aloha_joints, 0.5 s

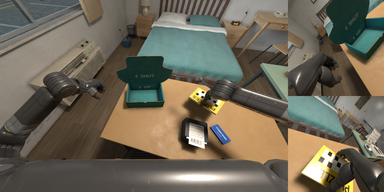R joints 58 74 -75 124 35 -87 101, 400 -388 909, 1 -2 -100, 68 -73 2, 96, tips 15 -17 121, 21 109 123, 4 108 124, -13 108 121, -28 103 103. L joints 22 56 -20 132 48 -83 32, 394 248 963, 1 1 -100, -97 26 -1, 26, tips 15 -27 124, 21 -68 125, 4 -67 125, -12 -68 121, -27 -70 109. Torso joints 329. Base. Head 0 54. Camera 72 -1 1410, 57 0 -82, 0 -100 0
[0.388, 0.977, -0.346, 2.311, 0.829, -1.444, 0.553, 0.27, 0.015, -0.027, 0.124, 0.021, -0.068, 0.125, 0.004, -0.067, 0.125, -0.012, -0.068, 0.121, -0.027, -0.070, 0.109, 1.017, 1.299, -1.314, 2.163, 0.616, -1.517, 1.762, 1.00, 0.015, -0.017, 0.121, 0.021, 0.109, 0.123, 0.004, 0.108, 0.124, -0.013, 0.108, 0.121, -0.028, 0.103, 0.103, 0.329, 0.000, 0.000, 0.000, -0.001, 0.943]

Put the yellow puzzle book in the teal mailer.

[0.390, 0.977, -0.345, 2.312, 0.833, -1.446, 0.553, 0.27, 0.015, -0.027, 0.124, 0.021, -0.068, 0.125, 0.004, -0.067, 0.125, -0.012, -0.068, 0.121, -0.027, -0.069, 0.109, 1.086, 1.076, -1.335, 2.144, 0.600, -1.405, 1.443, 1.00, 0.015, 0.015, 0.127, 0.020, 0.090, 0.128, 0.004, 0.099, 0.126, -0.012, 0.101, 0.123, -0.028, 0.103, 0.102, 0.328, 0.000, 0.000, 0.000, 0.000, 0.943]
